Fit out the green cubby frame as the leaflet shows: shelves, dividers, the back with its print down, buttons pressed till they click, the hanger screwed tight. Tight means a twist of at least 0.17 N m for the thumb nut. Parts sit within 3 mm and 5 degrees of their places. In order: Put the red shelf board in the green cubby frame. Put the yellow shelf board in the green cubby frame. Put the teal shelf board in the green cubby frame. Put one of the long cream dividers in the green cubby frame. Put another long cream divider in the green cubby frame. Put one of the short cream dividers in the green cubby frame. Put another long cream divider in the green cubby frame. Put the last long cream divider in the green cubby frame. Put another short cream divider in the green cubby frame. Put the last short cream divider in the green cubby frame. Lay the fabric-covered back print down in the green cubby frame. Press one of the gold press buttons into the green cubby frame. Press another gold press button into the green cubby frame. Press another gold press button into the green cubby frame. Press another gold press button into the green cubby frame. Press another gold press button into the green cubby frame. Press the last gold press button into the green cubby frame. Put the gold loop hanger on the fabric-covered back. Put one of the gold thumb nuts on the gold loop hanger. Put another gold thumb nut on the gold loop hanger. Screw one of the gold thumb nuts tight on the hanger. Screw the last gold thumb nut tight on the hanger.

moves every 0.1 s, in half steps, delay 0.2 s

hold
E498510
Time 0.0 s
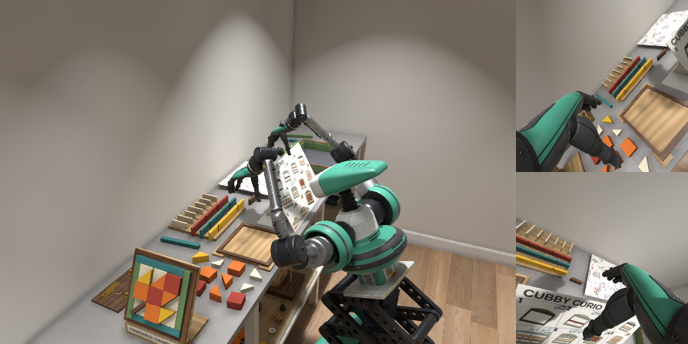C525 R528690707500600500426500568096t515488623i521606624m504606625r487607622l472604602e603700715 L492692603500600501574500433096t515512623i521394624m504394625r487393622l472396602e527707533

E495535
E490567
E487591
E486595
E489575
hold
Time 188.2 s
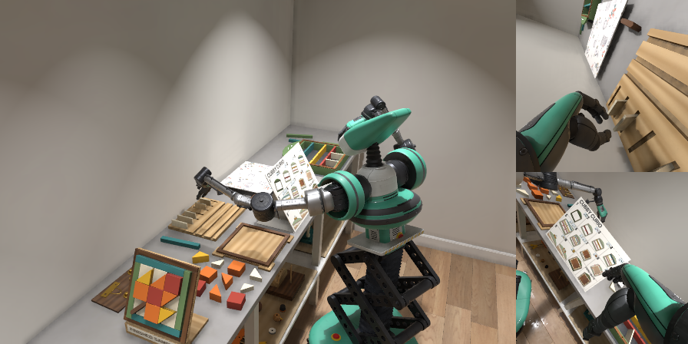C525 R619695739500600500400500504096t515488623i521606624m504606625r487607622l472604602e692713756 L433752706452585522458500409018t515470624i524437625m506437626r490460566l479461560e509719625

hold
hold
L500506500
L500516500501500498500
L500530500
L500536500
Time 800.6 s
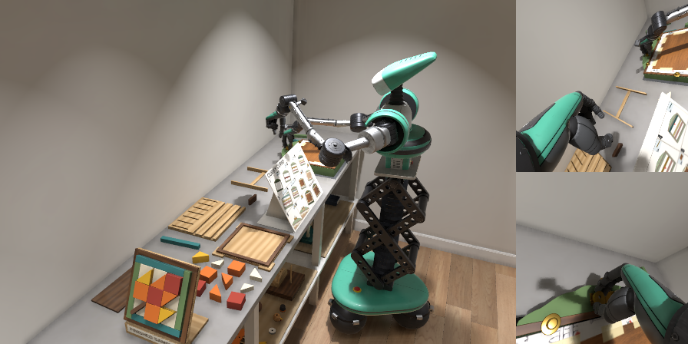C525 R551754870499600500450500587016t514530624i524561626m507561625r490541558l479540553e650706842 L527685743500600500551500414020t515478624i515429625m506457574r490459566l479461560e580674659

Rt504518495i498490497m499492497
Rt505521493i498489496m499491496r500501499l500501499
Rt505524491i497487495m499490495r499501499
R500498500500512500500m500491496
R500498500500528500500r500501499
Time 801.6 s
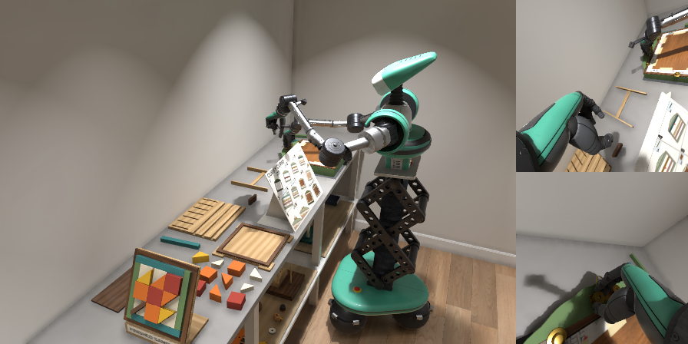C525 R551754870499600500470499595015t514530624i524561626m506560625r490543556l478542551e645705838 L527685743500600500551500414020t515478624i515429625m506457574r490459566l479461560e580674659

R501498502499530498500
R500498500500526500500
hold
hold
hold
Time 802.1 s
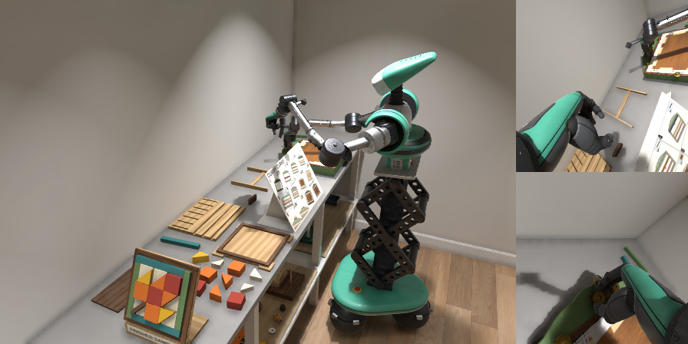C525 R551754869499600500484500599015t513530624i524560625m506560625r490543556l478542551e641704835 L527685743500600500551500414020t515478624i515429625m506457574r490459566l479461560e580674659

R501498502500516500500t507524491
R501498502500530500500
R501498502500526500500
hold
hold
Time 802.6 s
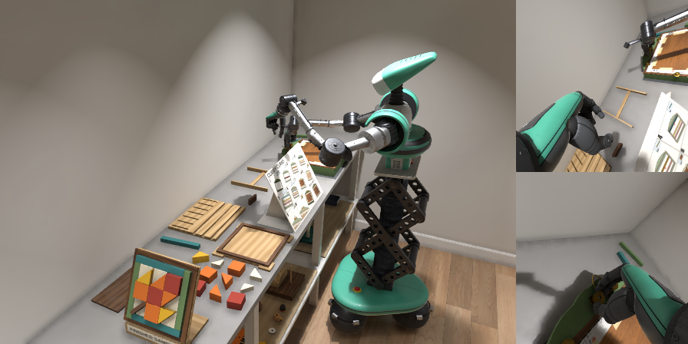C525 R551754869499600500496500600015t513530624i524560625m506560625r490543556l478542551e638702833 L527685743500600500551500414020t515478624i515429625m506457574r490459566l479461560e580674659

hold
Rt504513497i499494498m500495498
Rt499500500i500499500m500500501
Rt500499500i500501500m500501500
Rt500499500i500502500m500502500
Rt501499500i500503500m500503500
Rt501499500i500503500m500503500
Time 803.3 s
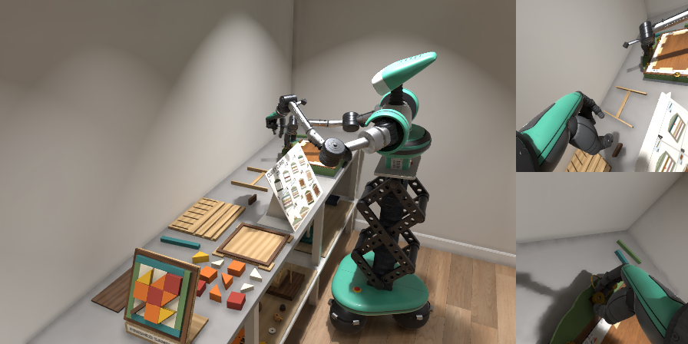C525 R551754870499600500499500600018t512527624i524561626m506561625r490543556l478542551e637701832 L527685743500600500551500414020t515478624i515429625m506457574r490459566l479461560e580674659

Rt502496500i500506500m500506500r500499504l501498502
Rr500499503l501497503
Rt502499500i499504500r500498506l500498505
Rt501501500r500499504
Rl500500503
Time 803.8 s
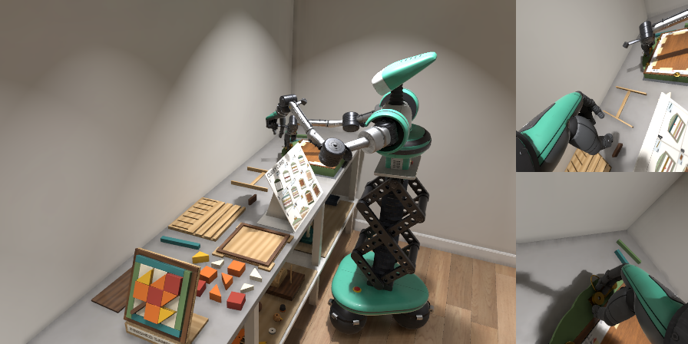C525 R551754870499600500499500600029t514523625i524567626m506567625r490542558l479540553e637701832 L527685743500600500551500414020t515478624i515429625m506457574r490459566l479461560e580674659

Rr500500502
Rr500500502l501500502
Rr500500502
Rr500500502l500500502
R500498500500494500500
R500500500500460500500l500500501e539516535
R500500500500420500500
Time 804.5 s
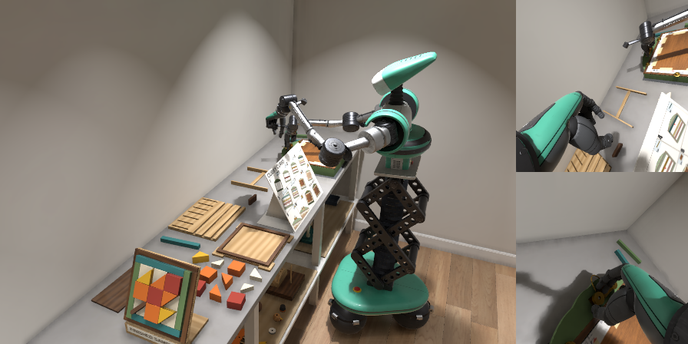C525 R551754870499600500499500600029t515524625i523569626m506568625r490541565l479539559e637701832 L527685743500600500551500414020t515478624i515429625m506457574r490459566l479461560e580674659

R504502500500398500500
R504498500500400500500
R503498501501434502500
R499498498499472503500m500501500
hold
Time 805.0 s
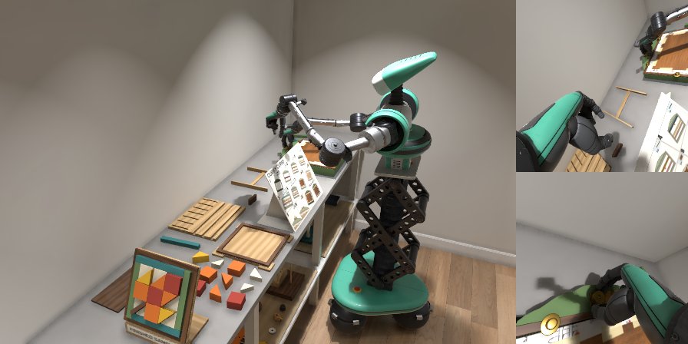C525 R551754870500600500441500581029t515524625i523569626m506568625r490541565l479539560e651706843 L528685743500600500551500414020t515478624i515429625m506457574r490459566l479461560e580674659

hold
R501500502500500500500
Rt500506500i500495500m500495500
hold
Rt500506500i500494500m500495500
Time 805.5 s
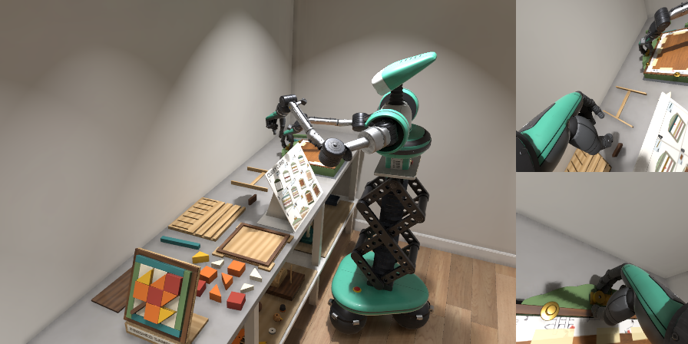C525 R551754870499600500431499573030t515524625i523569626m506569625r490541565l479539560e654706845 L527685743500600500551500414020t515478624i515429625m506457574r490459566l479461560e580674659

Rt500502500i500494500m500495500
Rt501500500i500497500m500495500
Ri500500499m500495500
Rt501504499i500496499m500499500
Rt501514496i499492498m500497498r500500499l500500499
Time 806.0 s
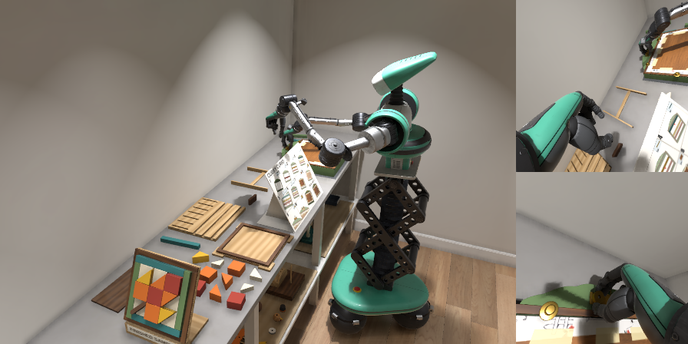C525 R551753870499600500431499573019t514528625i524563626m506561625r490541565l479539560e654706845 L527685743500600500551500414020t515478624i515429625m506457574r490459566l479461560e580674659

Rt502523492i498487496m499492495r500500497l501500497
Rt503529489i498484494m499488494
R500498500500508500500m499489495r500500497l501501497
R500498500500524500500t503527490r500500497l501501497
R499498498500538500500
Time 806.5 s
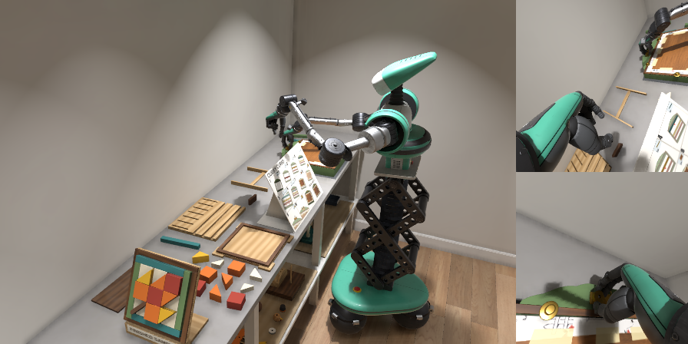C525 R551754870499600500431500573015t514531624i524562626m506559624r490541563l479539557e654706845 L528685743500600500551500414020t515478624i515429625m506457574r490459566l479461560e580674659

R499498498500542500500i496485495r500500497l500500498
R498498501500542500500e467490482
R500498500500542500500t508527490r499501497l500500498
R501498502500534500500
R501498502500518500500t511527490i497487495l500501499
